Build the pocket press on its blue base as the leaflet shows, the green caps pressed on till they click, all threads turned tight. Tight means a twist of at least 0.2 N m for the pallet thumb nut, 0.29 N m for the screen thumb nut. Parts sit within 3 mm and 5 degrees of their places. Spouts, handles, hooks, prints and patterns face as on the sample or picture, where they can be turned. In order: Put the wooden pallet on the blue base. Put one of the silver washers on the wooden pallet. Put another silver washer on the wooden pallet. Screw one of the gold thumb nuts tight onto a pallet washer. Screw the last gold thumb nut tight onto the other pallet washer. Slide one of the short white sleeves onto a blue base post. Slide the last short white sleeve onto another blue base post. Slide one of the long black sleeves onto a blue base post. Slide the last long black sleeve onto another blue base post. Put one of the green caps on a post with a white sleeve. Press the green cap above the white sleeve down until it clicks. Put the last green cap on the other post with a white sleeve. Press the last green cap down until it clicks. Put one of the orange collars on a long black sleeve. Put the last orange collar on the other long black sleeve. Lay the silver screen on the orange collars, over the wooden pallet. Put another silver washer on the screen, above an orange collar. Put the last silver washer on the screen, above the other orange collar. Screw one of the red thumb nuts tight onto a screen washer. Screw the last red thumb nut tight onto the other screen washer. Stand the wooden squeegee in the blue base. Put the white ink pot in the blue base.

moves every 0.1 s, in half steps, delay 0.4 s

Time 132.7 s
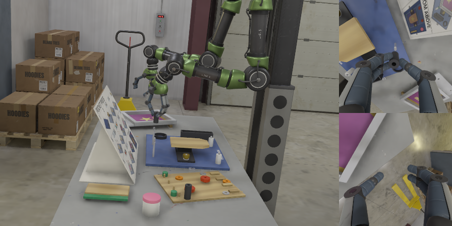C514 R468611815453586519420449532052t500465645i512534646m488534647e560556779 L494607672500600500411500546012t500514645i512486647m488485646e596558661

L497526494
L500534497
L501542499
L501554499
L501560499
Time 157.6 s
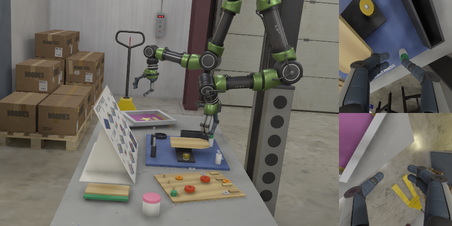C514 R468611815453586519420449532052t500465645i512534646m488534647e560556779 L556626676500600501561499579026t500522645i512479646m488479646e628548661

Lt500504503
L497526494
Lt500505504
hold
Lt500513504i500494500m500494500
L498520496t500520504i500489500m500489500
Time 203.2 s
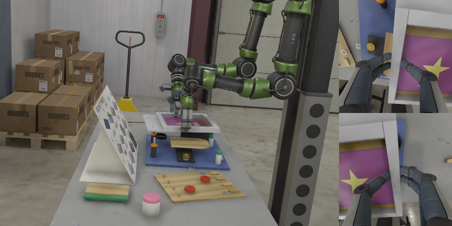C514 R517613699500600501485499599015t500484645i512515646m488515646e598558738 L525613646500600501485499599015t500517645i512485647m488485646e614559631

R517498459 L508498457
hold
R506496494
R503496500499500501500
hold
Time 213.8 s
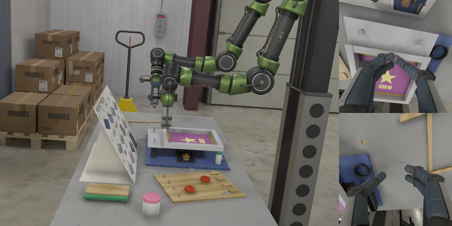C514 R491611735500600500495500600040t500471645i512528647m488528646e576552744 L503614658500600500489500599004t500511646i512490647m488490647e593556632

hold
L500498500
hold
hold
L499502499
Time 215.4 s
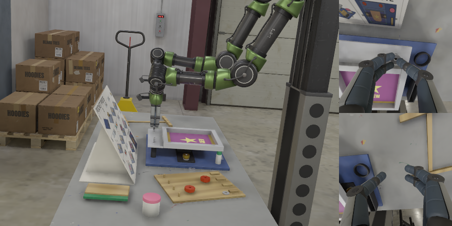C514 R491611735500600500495500600040t500471645i512528647m488528646e576552744 L493618669501600503495497600004t500511646i512490647m488490647e578551637

hold
hold
hold
hold
L503500497
hold
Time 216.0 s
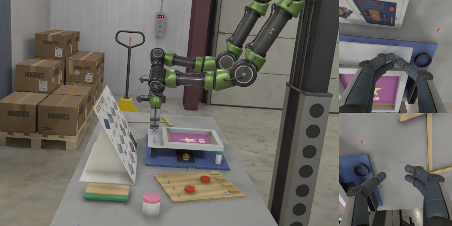C514 R491611735500600500495500600040t500471645i512528647m488528646e576552744 L493620669501600503495497600004t500511646i512490647m488490647e578551637

hold
L503498497t500497499i500503499m500503499
Lt500506500i500494500m500494500
L501496499t500515500i500484500m500484500
L501496499t500518500i500481500m500480500
L503494500
L504490498500502503500m500492499
L511484488502508510500
L521480473503516520500
L538480445504530534500
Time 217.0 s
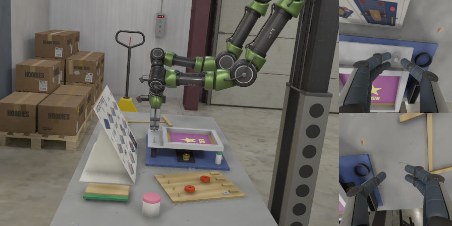C514 R491611735500600500495500600040t500471645i512528647m488528646e576552744 L493620669502600503495497600027t500523646i512479647m488479647e578551637

L553482421501544545500
L568486399495558551500
L577488385487564551500
L582490379477568547500
L584490378468568542500
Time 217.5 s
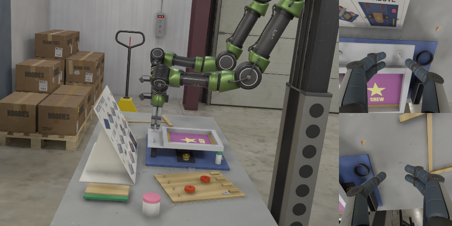C514 R490611735500600500495500600040t500471645i512528647m488528646e576552744 L495617666493600505502495600042t500530646i512471647m488471646e584553635

L583490375460568536500
L583492375453566529500
L583494375445566520500
L583500375442564511500
L582510374439562503500
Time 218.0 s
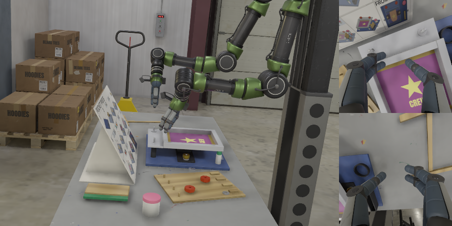C514 R491611735500600500495500600040t500471645i512528647m488528646e576552744 L508615644463593506542511590042t500530646i512471647m488471646e608558630

L579520374439560494500
L578530375439558486500
L578536375440558476500
L578540375446558467500
L576540374451560462500
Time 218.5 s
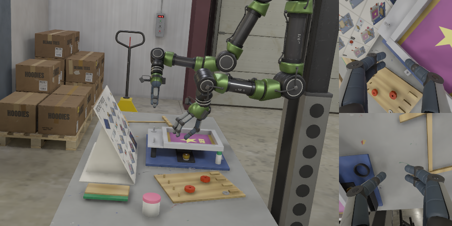C514 R491611735500600500495500600040t500471645i512528647m488528646e576552744 L524614620450586495571544555042t500530646i512471647m488471646e623559633

L574540374461562454500
L574540374468564450500
L574540374479566447500
L574540374492568445500
L568538380504566446500
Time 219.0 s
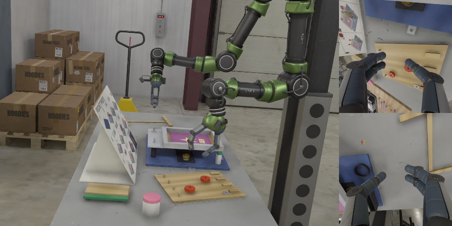C514 R491611735500600500495500600040t500471645i512528647m488528646e576552744 L538621596457589482590544505042t500530646i512471647m488471646e627558635

L563534388516562449500
L549526408522550457500
L535518431520536467500
L520510459514522480500
hold
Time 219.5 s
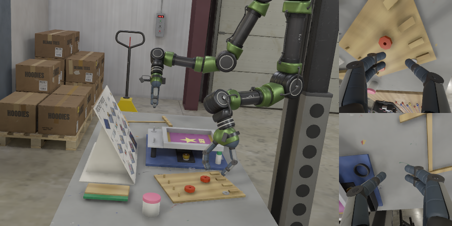C514 R491611735500600500495500600040t500471645i512528647m488528646e576552744 L553629572480597485591512460042t500530646i512471647m488471646e620559633

L507500493
hold
L503498500500500500500
hold
L500502500t500495500i500505500m500504501
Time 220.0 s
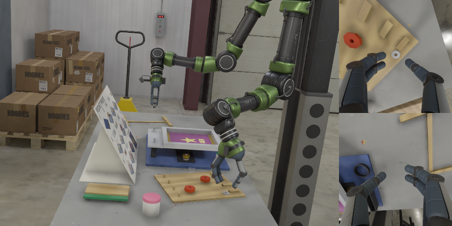C514 R490611735500600500495500600040t500471645i512528647m488528646e576552744 L560633559499600500580500439042t500530646i512471647m488471646e610558626

L500510500t500494500m500505500
L499520501t500494500i500505500m500505500
L500526503t500494500i500505500m500506500
L500526503t500494500i500505500m500505500
L501524501t500494500i500505500m500505500
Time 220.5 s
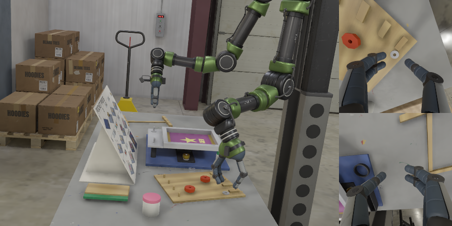C514 R491611735500600500495500600040t500471645i512528647m488528646e576552744 L560633559500600500579500439038t500528646i512473647m488472647e610558625

L501522501t500494500i500505500m500505500
L501518501t500494500i500505500m500505500
L501514501t500494500i500505500m500505500
Lt500494500i500506500m500505500
Lt500494500i500506500m500505500
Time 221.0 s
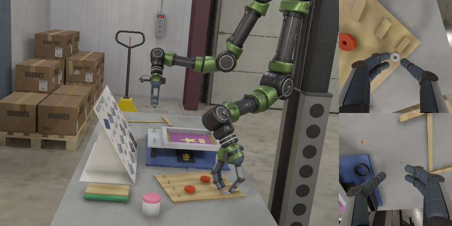C514 R491611735500600500495500600040t500471645i512528647m488528646e576552744 L560638559500600500579500439022t500519646i512480647m488480647e609558625

Lt500494500i500506500m500505500
Lt500494500i500501500m500505500
Lt500495499i500501499m500506500
Lt500497498i500505498m500502499
Lt500494496i500508497m500505497
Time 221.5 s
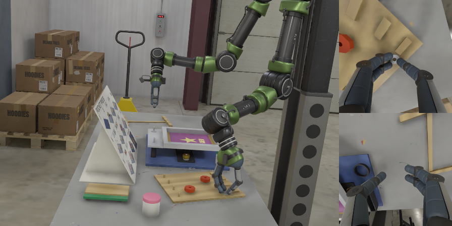C514 R491611735500600500495500600040t500471645i512528647m488528646e576552744 L560640559500600500579500439007t500511646i512486648m488487647e608558624

hold
Lt500493497
hold
hold
L501496501
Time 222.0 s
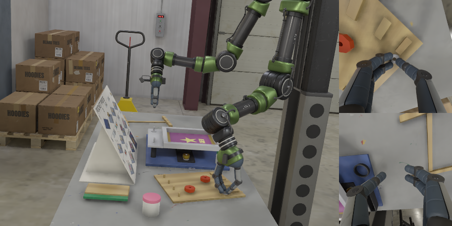C514 R491611735500600500495500600040t500471645i512528647m488528646e576552744 L559640559500600500579500439005t500509646i512486647m488488647e608558624

L497488506
L483476520500506500500
L466466539500514500500
L445460563500522500500
L426460584500528500500
L414460595500532500500
L408462603500536500500
L406464604503536500500
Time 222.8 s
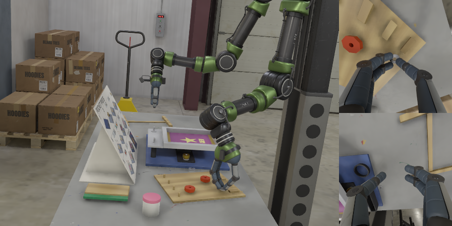C514 R491611735500600500495500600040t500471645i512528647m488528646e576552744 L556637563500600500577500436005t500509646i512486647m488489647e609558625

L406464604503536500500
L406464604503536500500
L406462604501536501500
L406462604501536501500
L406462604501536501500
